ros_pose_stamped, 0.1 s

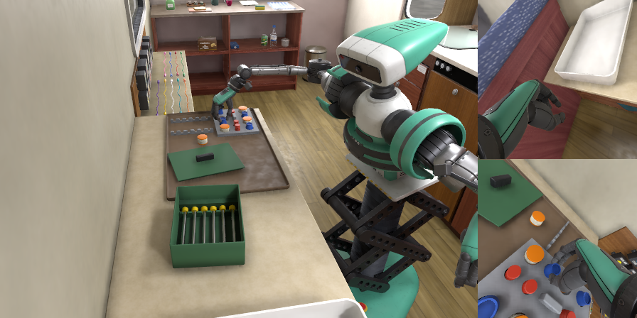R 430 -560 46, 0 0 -100, 100 -1 0, 20, tips 15 28 124, 24 62 125, 6 63 125, -10 43 56, -22 42 51. L 308 549 204, 0 0 -100, -78 -63 0, 4, tips 15 -33 124, 16 -61 125, 6 -43 74, -10 -40 66, -21 -39 60. Base. Camera 870 850 779, -29 -79 -54, -94 34 0
right_pose: {position: {x: 0.4298, y: -0.5604, z: 0.0462}, orientation: {x: -0.709, y: -0.705, z: -0.001, w: 0.001}}
right_gripper: {position: 0.0195}
right_thumb: {thumb_x: 0.0150, thumb_y: 0.0280, thumb_z: 0.1241}
right_index: {index_x: 0.0238, index_y: 0.0618, index_z: 0.1253}
right_middle: {middle_x: 0.0063, middle_y: 0.0631, middle_z: 0.1251}
right_ring: {ring_x: -0.0101, ring_y: 0.0432, ring_z: 0.0556}
right_little: {little_x: -0.0219, little_y: 0.0423, little_z: 0.0507}
left_pose: {position: {x: 0.3080, y: 0.5489, z: 0.2043}, orientation: {x: -0.902, y: 0.431, z: -0.002, w: 0.001}}
left_gripper: {position: 0.0044}
left_thumb: {thumb_x: 0.0150, thumb_y: -0.0326, thumb_z: 0.1243}
left_index: {index_x: 0.0159, index_y: -0.0607, index_z: 0.1253}
left_middle: {middle_x: 0.0061, middle_y: -0.0434, middle_z: 0.0741}
left_ring: {ring_x: -0.0100, ring_y: -0.0403, ring_z: 0.0665}
left_little: {little_x: -0.0211, little_y: -0.0394, little_z: 0.0595}
base: {forward: 0.0000, left: 0.0000, turn_left: 0.000}

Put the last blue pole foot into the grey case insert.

right_pose: {position: {x: 0.4300, y: -0.5604, z: 0.0412}, orientation: {x: -0.709, y: -0.705, z: -0.002, w: 0.001}}
right_gripper: {position: 0.0209}
right_thumb: {thumb_x: 0.0151, thumb_y: 0.0270, thumb_z: 0.1240}
right_index: {index_x: 0.0239, index_y: 0.0634, index_z: 0.1253}
right_middle: {middle_x: 0.0062, middle_y: 0.0641, middle_z: 0.1251}
right_ring: {ring_x: -0.0103, ring_y: 0.0435, ring_z: 0.0554}
right_little: {little_x: -0.0215, little_y: 0.0423, little_z: 0.0507}
left_gripper: {position: 0.0041}
left_thumb: {thumb_x: 0.0155, thumb_y: -0.0333, thumb_z: 0.1243}
left_index: {index_x: 0.0158, index_y: -0.0606, index_z: 0.1252}
left_middle: {middle_x: 0.0061, middle_y: -0.0435, middle_z: 0.0742}
left_ring: {ring_x: -0.0101, ring_y: -0.0403, ring_z: 0.0664}
left_little: {little_x: -0.0207, little_y: -0.0394, little_z: 0.0597}
base: {forward: 0.0000, left: 0.0001, turn_left: 0.000}
